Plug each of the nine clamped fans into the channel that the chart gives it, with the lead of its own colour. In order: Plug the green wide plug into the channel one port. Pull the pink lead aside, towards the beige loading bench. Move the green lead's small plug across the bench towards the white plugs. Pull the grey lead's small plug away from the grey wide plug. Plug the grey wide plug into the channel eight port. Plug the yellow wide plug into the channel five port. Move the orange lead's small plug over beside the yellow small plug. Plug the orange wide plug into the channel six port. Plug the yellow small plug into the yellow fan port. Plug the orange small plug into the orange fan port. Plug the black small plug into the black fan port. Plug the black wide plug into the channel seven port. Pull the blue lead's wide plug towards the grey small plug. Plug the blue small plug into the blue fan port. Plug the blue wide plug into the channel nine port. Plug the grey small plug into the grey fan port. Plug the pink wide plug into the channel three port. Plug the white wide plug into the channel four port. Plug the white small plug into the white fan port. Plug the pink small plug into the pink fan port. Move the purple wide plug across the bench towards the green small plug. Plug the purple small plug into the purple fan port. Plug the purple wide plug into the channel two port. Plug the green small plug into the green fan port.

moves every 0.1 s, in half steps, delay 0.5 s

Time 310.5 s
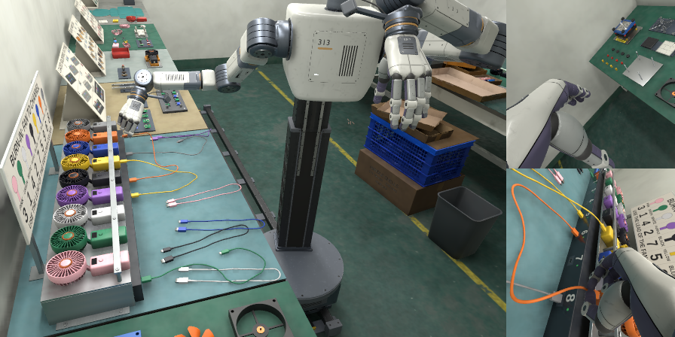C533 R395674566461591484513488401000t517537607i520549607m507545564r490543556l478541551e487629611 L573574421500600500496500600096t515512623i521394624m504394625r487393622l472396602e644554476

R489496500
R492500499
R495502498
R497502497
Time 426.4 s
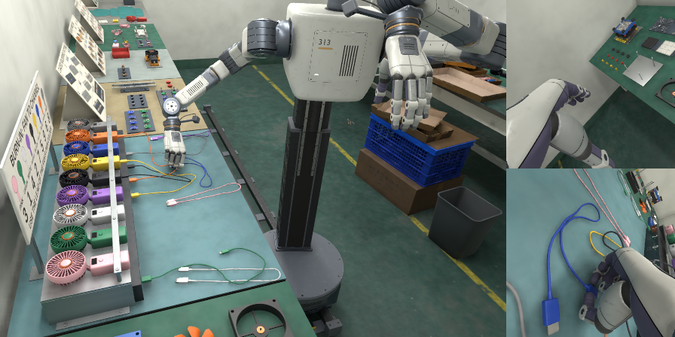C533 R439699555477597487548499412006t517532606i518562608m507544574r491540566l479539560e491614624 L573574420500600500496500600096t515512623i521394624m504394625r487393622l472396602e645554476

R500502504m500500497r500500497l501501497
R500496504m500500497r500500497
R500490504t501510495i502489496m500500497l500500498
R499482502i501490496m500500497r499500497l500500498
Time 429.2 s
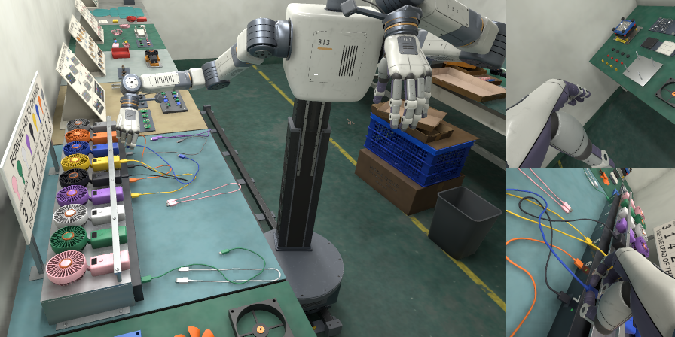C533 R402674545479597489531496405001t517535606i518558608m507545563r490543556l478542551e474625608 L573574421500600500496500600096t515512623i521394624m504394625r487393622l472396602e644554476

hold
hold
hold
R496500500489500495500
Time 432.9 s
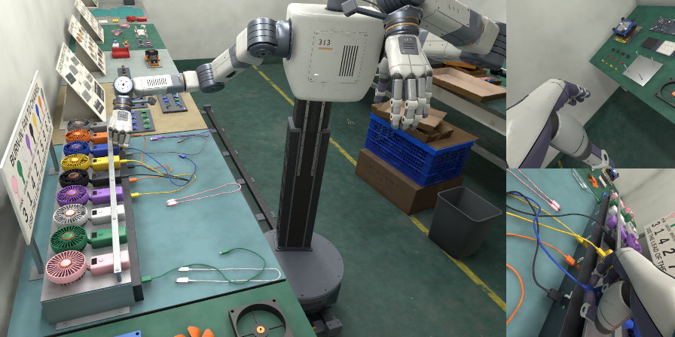C533 R398675543483597482530487405001t517535606i519558608m507545563r490543556l478542551e470626603 L573574421500600500496500600096t515512623i521394624m504394625r487393622l472396602e644554476

R491498496500500500500
R490500498496498500500
hold
hold
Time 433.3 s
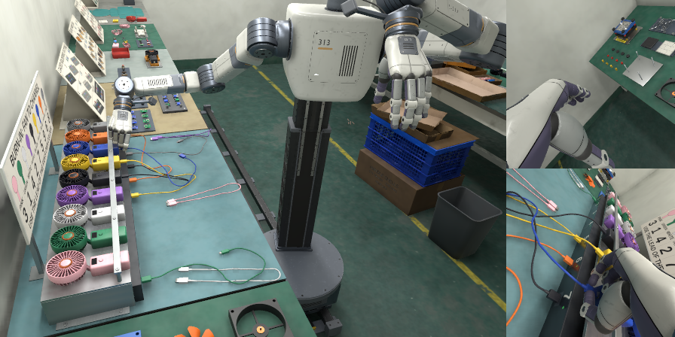C533 R397675543483597480527485405001t518535606i519558608m507545563r490543556l478542551e471627603 L573574421500600500496500600096t515512623i521394624m504394625r487393622l472396602e644554476

hold
R493498497498500504500t502519488i503482488
R493496497499500508500i503482487
R492496499502498512500
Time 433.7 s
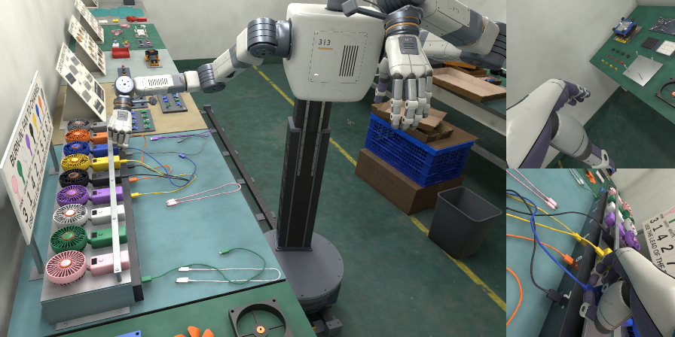C533 R397675543483597482526487404001t518535606i519558608m507545563r490543556l478542551e470627603 L573574421500600500496500600096t515512623i521394624m504394625r487393622l472396602e644554476

R492498499505496513500
R490498498494502508500
R487498499484508502500
R487498499489504504500
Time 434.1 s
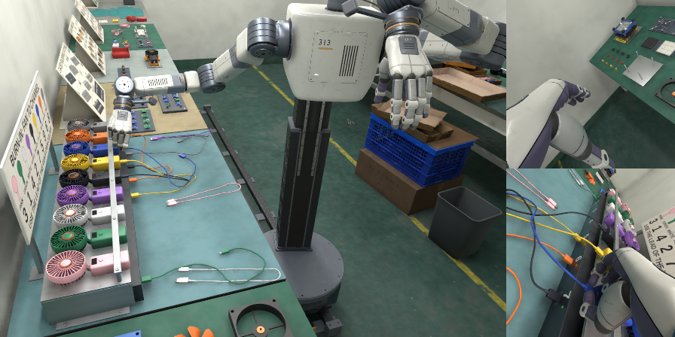C533 R397675543482597481527487405001t518535606i519558608m507545563r490543556l478542551e470627603 L573574421500600500496500600096t515512623i521394624m504394625r487393622l472396602e644554476

R487498499505494509500
R486498496508494508500
R486500496499502502500
hold
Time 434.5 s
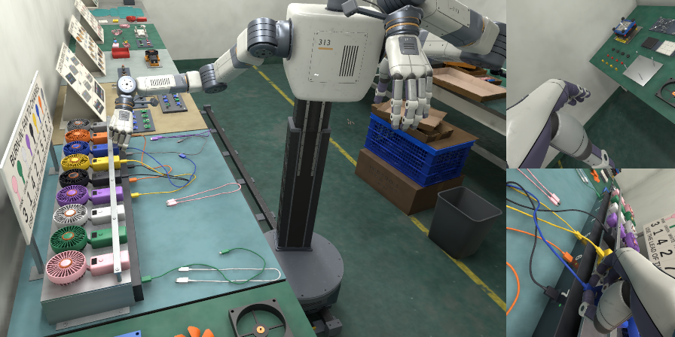C533 R397674543476595482529489405001t520535607i518558608m507545563r490543556l478542551e472628604 L573574421500600500496500600096t515512623i521394624m504394625r487393622l472396602e644554476

hold
hold
R496500500
R497500501t499515491i503485491
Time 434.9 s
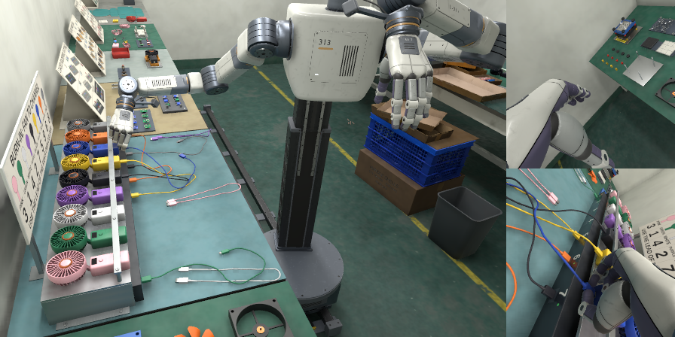C533 R396674543473594480530488405001t521535606i518558608m507545563r490543556l478542551e473628603 L574574421500600500496500600096t515512623i521394624m504394625r487393622l472396602e644554476

R500502500t499505497i501495497
Rt500499500i500501500
Rt500497500i499503500
Rt500494500i499505500
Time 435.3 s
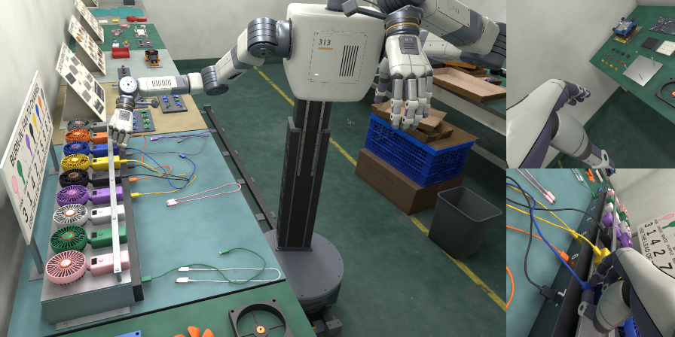C533 R396674542473594479528486405001t521535606i518558608m507545563r490543556l478542551e473629603 L573574421500600500496500600096t515512623i521394624m504394625r487393622l472396602e644554476

Rt499496501i499505500m500499503r500499502l500499501
Rt499498500m500499506r500500504l501497503
Rt498499500m500500507r500499503l501498506
Rm500500506r500498506l501498505
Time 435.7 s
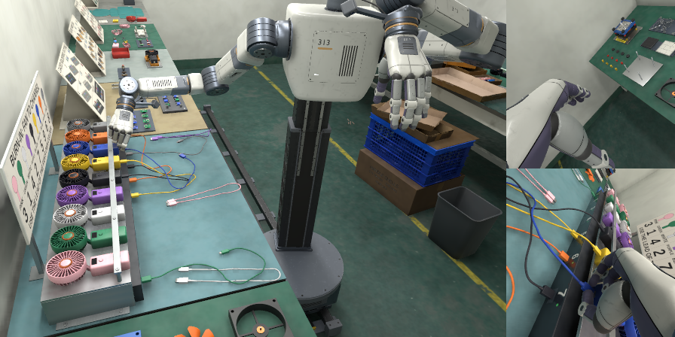C533 R396674542473594479528486405001t520535606i518559608m507545563r490543556l478542551e474629604 L573574421500600500496500600096t515512623i521394624m504394625r487393622l472396602e644554476

Rm500500505r500498505l500500502
Rt499500500m500500504r500499505l500500502
Rr500500502l500500502
Rr500500502
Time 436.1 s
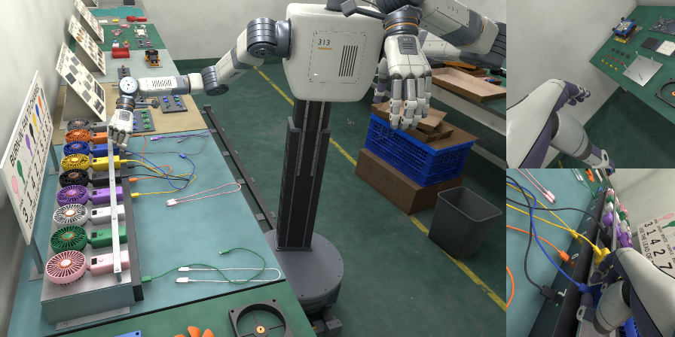C533 R396674542473594479528486405008t520530607i518564608m507544567r490542559l478540553e474629603 L573574421500600500496500600096t515512623i521394624m504394625r487393622l472396602e644554476

Rl500500502
hold
hold
R507504503501500513500l501500500
R515508505501498527500
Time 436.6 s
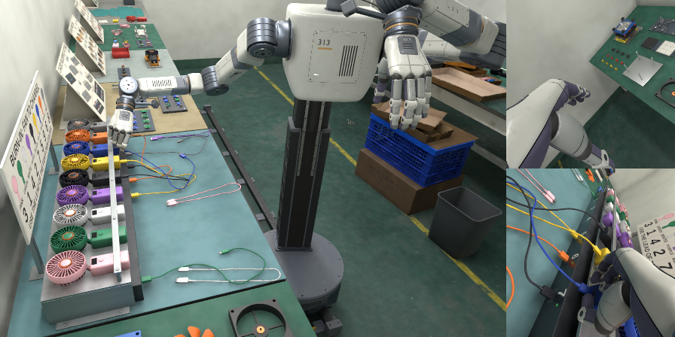C533 R396674542473594478528486405009t518530607i518564608m507544574r490540565l478539558e474629603 L573574421500600500496500600096t515512623i521394624m504394625r487393622l472396602e644554476

R522510505504498537500
R521510502503498538500
R516514503503498538500
R511520500503498534500
R506516501501498522500
hold
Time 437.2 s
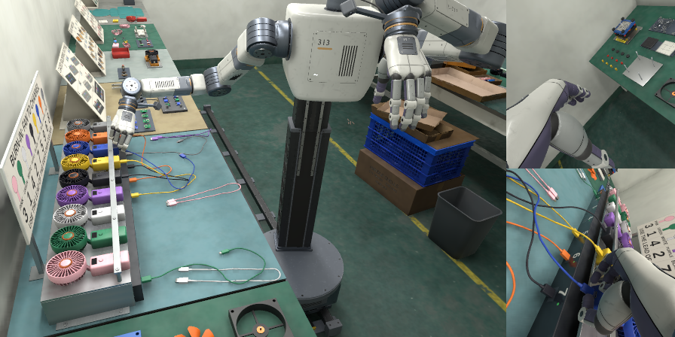C533 R397675543466592479529489405009t518530607i518564608m507544574r490540566l479539559e478631605 L573574421500600500496500600096t515512623i521394624m504394625r487393622l472396602e644554476

hold
Rt500505500i501495500
hold
Ri501494500
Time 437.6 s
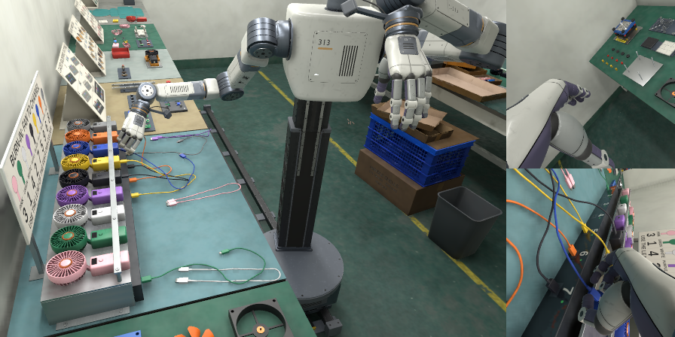C533 R399677543445581480532499405009t518530607i518564608m507544574r490540566l479539559e489635607 L573574421500600500496500600096t515512623i521394624m504394625r487393622l472396602e644554476

Ri501494500
Rt500501500i500495500
Rt500502500i500494500
Rt500503500i501495499
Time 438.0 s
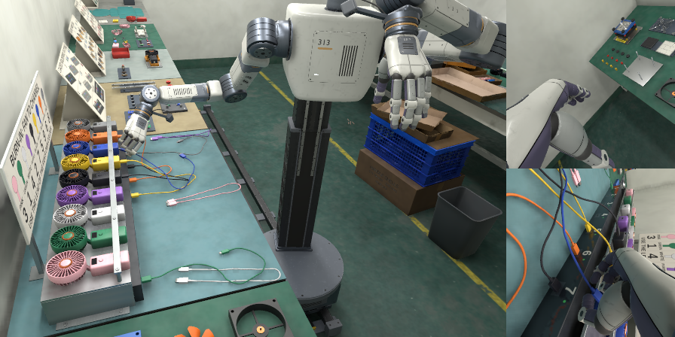C533 R399678543441578480532500405007t518531607i518563608m507544574r490540566l479539559e491636606 L573574421500600500496500600096t515512623i521394624m504394625r487393622l472396602e644554476

Rt500498500i501495499
R498500499501500498500i501495498
R497496501505500489500t500503498r500500499
R497492501507500479500t500507497i501496497m500500497r500500497l500500497
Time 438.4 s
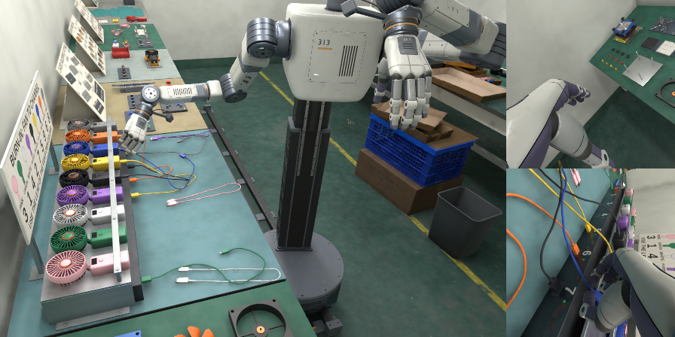C533 R399678543441579480532500405000t518535607i519556608m507544574r490540566l479539559e491636606 L573574421500600500496500600096t515512623i521394624m504394625r487393622l472396602e644554476

R497488503510500472500t500508497i501496497
R495488502509500469500t500508497i501495496m500500497r500500497
R495490502511500470500t500508497i501494496m500500497r500500497l501501498
R494490499510500472500t500508496i500493495m500500497r500500497l501501498
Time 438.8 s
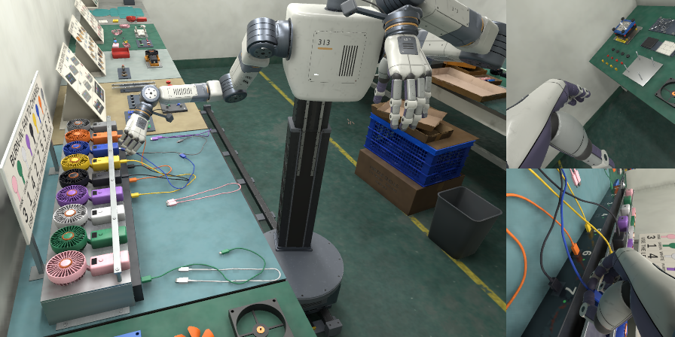C533 R399678543442579480532500405000t518534607i520550608m507544574r490540566l479539559e491636606 L573574421500600500496500600096t515512623i521394624m504394625r487393622l472396602e644554476

R490494498506500481500t500509495i501492495m500500497r500500497l501501498
R486496498t500510495i502491495m500500497r500500497l500500498
R484500497m500500497l500500498
R482500496m500500497r500501497l500500498
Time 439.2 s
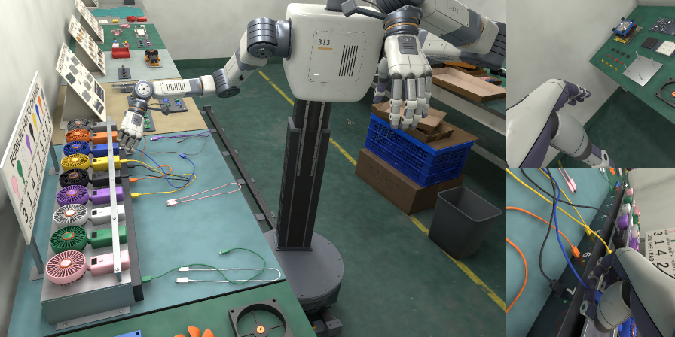C533 R400676544455588485532500405000t519538606i521549607m507544571r490540563l479539557e483632607 L573574421500600500496500600096t515512623i521394624m504394625r487393622l472396602e644554476

R480502496i502491494m500500497l500501498
R478502495m500501498
Rr499501499
R483500499500502500500l500501499
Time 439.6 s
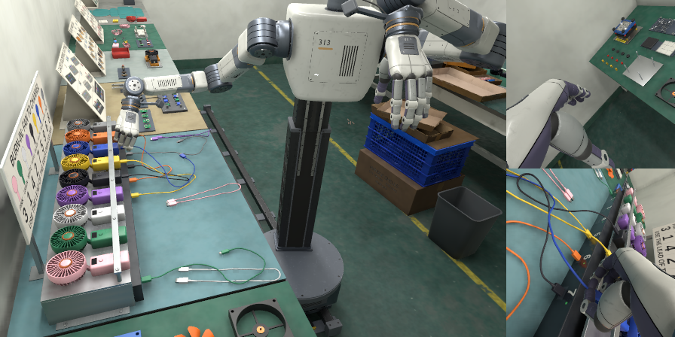C533 R400675544467594488533500405000t519539605i520549606m507544567r490540560l479540554e476628607 L573574421500600500496500600096t515512623i521394624m504394625r487393622l472396602e644554476

Rr500502499
hold
hold
hold
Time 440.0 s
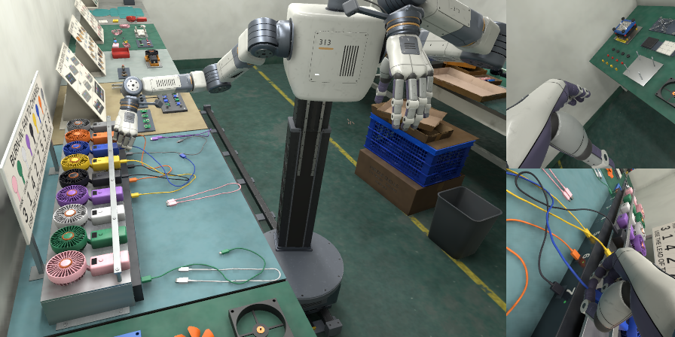C533 R399676544468594488533500406000t519539605i520549606m507544563r490541557l479541551e475628606 L574574421500600500496500600096t515512623i521394624m504394625r487393622l472396602e644554476

R483500499507502503500
R484500497513502506500
R483498495505500502500
R483498495490500498500
R482498496481500494500
R483498499482502496500
